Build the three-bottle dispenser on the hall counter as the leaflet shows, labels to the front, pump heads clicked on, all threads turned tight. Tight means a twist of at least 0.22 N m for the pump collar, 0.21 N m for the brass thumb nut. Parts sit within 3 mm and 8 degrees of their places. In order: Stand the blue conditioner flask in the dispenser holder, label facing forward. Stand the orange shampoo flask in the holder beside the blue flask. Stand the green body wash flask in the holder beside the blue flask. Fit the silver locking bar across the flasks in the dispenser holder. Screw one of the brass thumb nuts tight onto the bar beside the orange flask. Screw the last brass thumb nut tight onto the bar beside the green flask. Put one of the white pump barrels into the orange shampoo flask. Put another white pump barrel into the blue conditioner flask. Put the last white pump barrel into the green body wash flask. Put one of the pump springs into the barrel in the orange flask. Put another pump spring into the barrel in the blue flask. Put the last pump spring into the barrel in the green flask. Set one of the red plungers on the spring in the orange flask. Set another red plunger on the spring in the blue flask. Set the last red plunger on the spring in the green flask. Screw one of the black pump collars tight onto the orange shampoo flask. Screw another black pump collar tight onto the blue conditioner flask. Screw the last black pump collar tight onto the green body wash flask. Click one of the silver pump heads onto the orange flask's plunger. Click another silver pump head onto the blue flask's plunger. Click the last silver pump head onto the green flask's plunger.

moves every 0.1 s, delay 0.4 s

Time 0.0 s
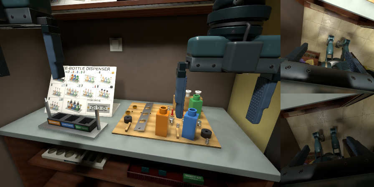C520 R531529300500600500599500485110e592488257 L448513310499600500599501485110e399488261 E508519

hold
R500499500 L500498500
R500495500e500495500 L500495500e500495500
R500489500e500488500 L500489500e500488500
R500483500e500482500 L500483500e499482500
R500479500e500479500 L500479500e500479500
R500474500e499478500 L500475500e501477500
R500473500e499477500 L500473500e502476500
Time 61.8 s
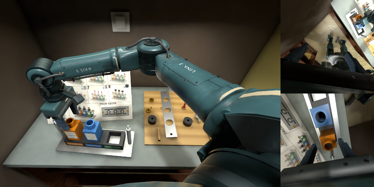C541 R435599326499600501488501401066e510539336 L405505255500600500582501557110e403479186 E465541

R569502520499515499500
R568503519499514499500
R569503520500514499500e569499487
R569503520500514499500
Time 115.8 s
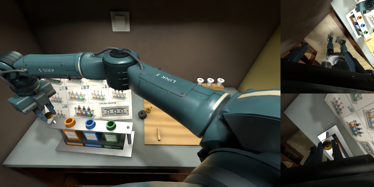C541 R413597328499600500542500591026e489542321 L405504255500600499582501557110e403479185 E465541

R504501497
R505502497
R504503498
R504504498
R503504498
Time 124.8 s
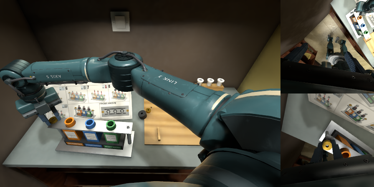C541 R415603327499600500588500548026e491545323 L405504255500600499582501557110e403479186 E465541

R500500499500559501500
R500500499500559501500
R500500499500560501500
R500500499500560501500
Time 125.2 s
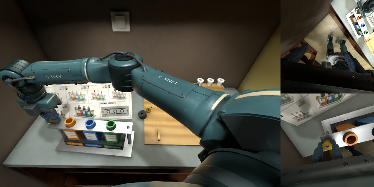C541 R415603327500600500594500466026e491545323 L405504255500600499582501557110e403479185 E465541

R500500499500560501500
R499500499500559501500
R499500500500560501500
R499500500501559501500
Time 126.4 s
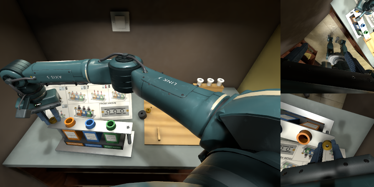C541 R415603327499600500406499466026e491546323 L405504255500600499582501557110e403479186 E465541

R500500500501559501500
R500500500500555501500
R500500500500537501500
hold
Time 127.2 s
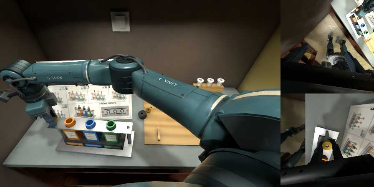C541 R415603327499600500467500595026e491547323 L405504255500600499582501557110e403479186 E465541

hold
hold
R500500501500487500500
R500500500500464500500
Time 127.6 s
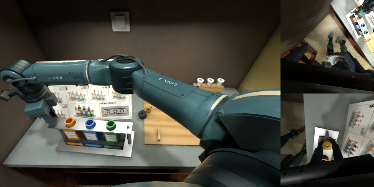C541 R415603327499600500468500595030e491547323 L405504255500600499582501557110e403479186 E465541

R500500500500447500500
R500500500500440500500
R500500500500438499500
R500500500500439499500
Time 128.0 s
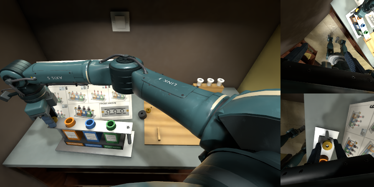C541 R415603327499600500462500592038e491547323 L405504255500600499582501557110e403479186 E465541

R500500499500439500500
R500500500500439500500
R500500500500439500500
R500500500500440499500
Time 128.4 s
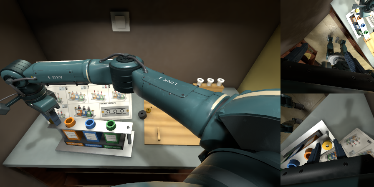C541 R415603327500600500403500526038e491546323 L405504255500600499582501557110e403479185 E465541

R500500500500438499500
R500500500500439500500
R500500500500440500500
R500500500500439500500
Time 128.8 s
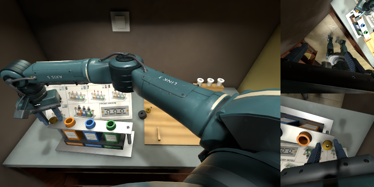C541 R415603327499600500412499452038e491546323 L405504255500600499582501557110e403479185 E465541

R500500500500438500500
R500500500500439499500
R500500500500438499500
R499500500500439500500
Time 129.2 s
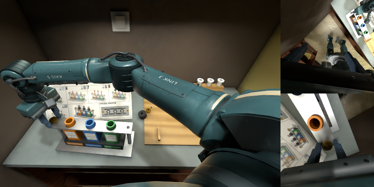C541 R415603327499600500491500400038e491545323 L405504255500600499582501557110e403479185 E465541

R500500500500439500500
R500500500500439499500
R500500500500439499500
R500500500500439499500
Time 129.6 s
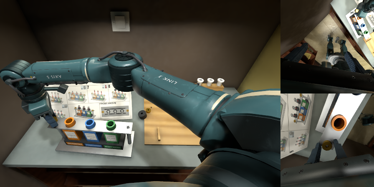C541 R415603327500600500571500429038e491545323 L405504255500600499582501557110e403479186 E465541

R500500500500439500500
R500500500500439500500
R500500500500451499484
R500500500500475499500
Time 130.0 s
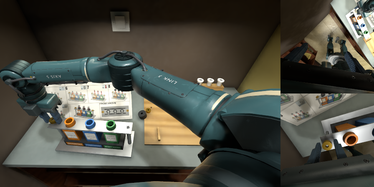C541 R415603327499600500600501498038e491545323 L405504255500600499582501557110e403479186 E465541

hold
R500500500500499500500
hold
hold
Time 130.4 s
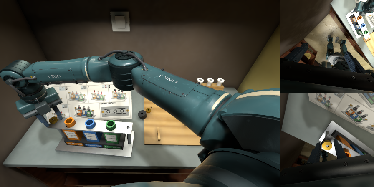C541 R415603327499600500571500571034e491544323 L405504255500600499582501557110e403479185 E465541

R500500500500513500500
R500500500500537501500
R500500500500554501500
R500500500500560501500
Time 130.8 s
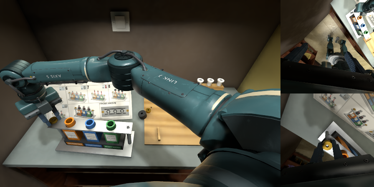C541 R415603327499600500566500576027e491544323 L405504255500600499582501557110e403479186 E465541

R500500500500562501500
R500500500500562501500
R500500500500562501500
R500500500500561501500e501506500
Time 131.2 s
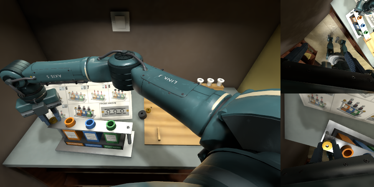C541 R415603327499600500591500541027e491544323 L405504255500600499582501557110e403479186 E465541

R500500500500561501500
R500500500500562501500
R500500500501561501500
R500500500501562501500
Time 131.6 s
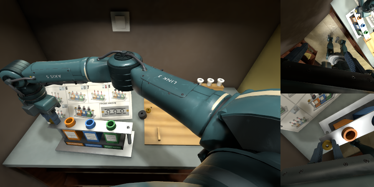C541 R415603327500600500584500446027e491545323 L405504255500600499582501557110e403479185 E465541

R500500500501562501500
R500500500500562500500
R500500500500561500500
R500500500500561501500
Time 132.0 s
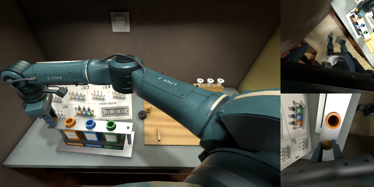C541 R415604327499600500513500401027e491547323 L405505255500600499582501557110e403479185 E465541

R500500500500562501500
R500500500500561501500
R500500500500561501500
R500500500500562501500
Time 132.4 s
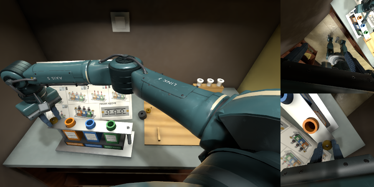C541 R415604327500600500441500419027e491547323 L405505255500600500582501557110e403479185 E465541

R500500500500561501500
R500500500500561501500
R500500500500561501500
R500500500500562501500
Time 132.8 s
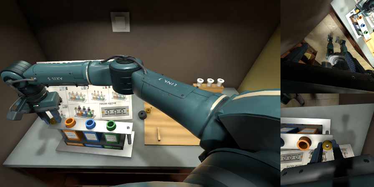C541 R415604327499600500400499505027e491548323 L405505255500600499582501557110e403479185 E465541

R500500500500549501500
R500500500500526500500
hold
hold
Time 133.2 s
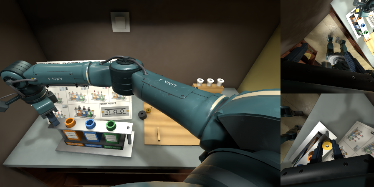C541 R415604327499600500439500579027e491549323 L405505255500600499582501557110e403479185 E465541

R500500500500500500510
hold
hold
hold
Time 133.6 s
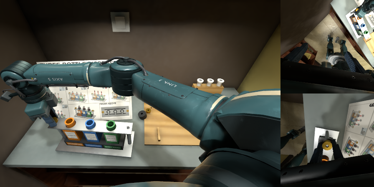C541 R415604327499600500469500595027e491549323 L405505255500600499582501557110e403479185 E465541

R500500500500496500500
R500500500500475500500
R500500500500453500500
R500500500500442499500
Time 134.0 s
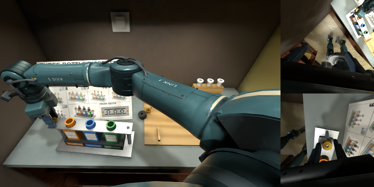C541 R415604327499600500469500595037e491549323 L405505255500600499582501557110e403479185 E465541

R500500500500440499500
R500500500500438500500
R500500500500439500500
R500500500500438500500
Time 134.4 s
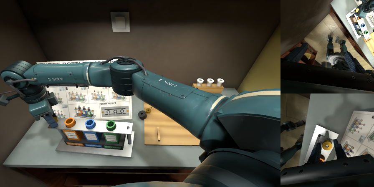C541 R415604327499600500432500573037e491548323 L405505255500600499582501557110e403479185 E465541

R500500500500439500500
R500500500500439500500
R500500500500438499500
R500500500501439499500
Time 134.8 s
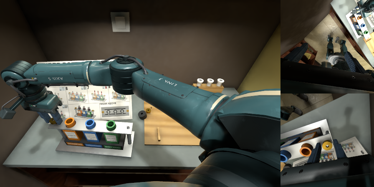C541 R415604327499600500400499506037e491548323 L405505255500600499582501557110e403479185 E465541

R500500500500439500500
R500500500500439500500
R500500500500439499500
R500500500500438499500
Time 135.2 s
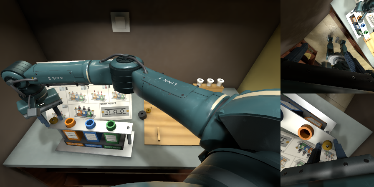C541 R415604327499600500432499427037e491547323 L405505255500600499582501557110e403479185 E465541

R500500500500438499500
R500500500500439500500
R500500500500438500500
R500500500500439499500
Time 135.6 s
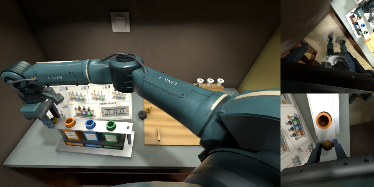C541 R415604327499600500522500403037e491546323 L405505255500600499582501557110e403479185 E465541

R500500500500439499500
R499500500500439499500
R500500500500440500500
R500500500500439499500
